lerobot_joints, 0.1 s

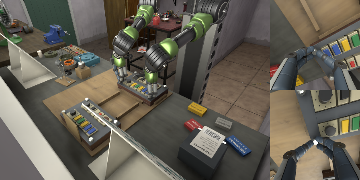R joints -20 25 52 -34 -97 -59, 558 -112 69, 1 1 -100, 16 99 2, 6, tips 0 -12 146, 12 10 146, -12 11 147. L joints -7 25 51 34 -96 59, 558 104 70, 2 1 -100, -58 -81 -2, 5, tips 0 12 145, 12 -10 147, -12 -10 147. Torso joints 841. Base. Camera 1056 500 558, -57 -57 -59, -69 72 -3
{"right_j1.pos": -19.9, "right_j2.pos": 24.8, "right_j3.pos": 52.1, "right_j4.pos": -34.0, "right_j5.pos": -96.7, "right_j6.pos": -58.6, "right_grip.pos": 4, "right_thumb_x.pos": 0.0, "right_thumb_y.pos": -12.3, "right_thumb_z.pos": 145.6, "right_index_x.pos": 11.5, "right_index_y.pos": 10.0, "right_index_z.pos": 146.3, "right_middle_x.pos": -11.5, "right_middle_y.pos": 10.6, "right_middle_z.pos": 146.6, "left_j1.pos": -6.7, "left_j2.pos": 25.3, "left_j3.pos": 51.4, "left_j4.pos": 33.9, "left_j5.pos": -96.5, "left_j6.pos": 58.7, "left_grip.pos": 4, "left_thumb_x.pos": 0.0, "left_thumb_y.pos": 12.1, "left_thumb_z.pos": 145.3, "left_index_x.pos": 11.5, "left_index_y.pos": -10.2, "left_index_z.pos": 146.8, "left_middle_x.pos": -11.5, "left_middle_y.pos": -10.0, "left_middle_z.pos": 146.6, "t1.pos": 841.1, "forward.pos": 0.0, "left.pos": 0.0, "turn_left.pos": 0.0}

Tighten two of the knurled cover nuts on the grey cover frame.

{"right_j1.pos": -16.8, "right_j2.pos": 32.9, "right_j3.pos": 38.1, "right_j4.pos": -18.5, "right_j5.pos": -106.3, "right_j6.pos": -27.9, "right_grip.pos": 3, "right_thumb_x.pos": 0.0, "right_thumb_y.pos": -10.3, "right_thumb_z.pos": 145.6, "right_index_x.pos": 11.5, "right_index_y.pos": 10.7, "right_index_z.pos": 146.2, "right_middle_x.pos": -11.5, "right_middle_y.pos": 10.4, "right_middle_z.pos": 146.6, "left_j1.pos": -9.6, "left_j2.pos": 34.2, "left_j3.pos": 35.7, "left_j4.pos": 18.5, "left_j5.pos": -105.7, "left_j6.pos": 27.6, "left_grip.pos": 3, "left_thumb_x.pos": 0.0, "left_thumb_y.pos": 11.0, "left_thumb_z.pos": 146.3, "left_index_x.pos": 11.5, "left_index_y.pos": -10.5, "left_index_z.pos": 145.9, "left_middle_x.pos": -11.5, "left_middle_y.pos": -10.4, "left_middle_z.pos": 146.2, "t1.pos": 840.5, "forward.pos": -0.1, "left.pos": 0.1, "turn_left.pos": 0.0}
